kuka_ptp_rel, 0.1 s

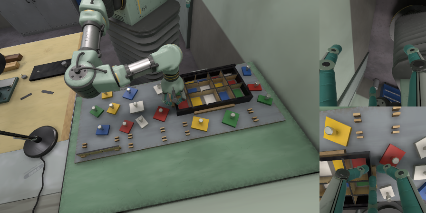R joints 75 53 -84 118 -141 109 14, 444 -263 101, 7 -5 -100, -96 -27 -5, 21, tips 0 -19 147, 16 9 146, -16 9 147. L joints 158 12 -131 131 -60 85 -41, 263 158 353, -12 39 -92, 4 -92 -39, 142, tips 0 82 147, 71 -41 147, -71 -41 147. Torso joints 384. Base. Camera 690 -552 679, -41 33 -85, 75 65 -11

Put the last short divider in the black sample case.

R: PTP_REL {A1 -1.19, A2 3.65, A3 0.96, A4 0.63, A5 0.57, A6 -1.28, A7 1.22}
R: GRIP(21.5)
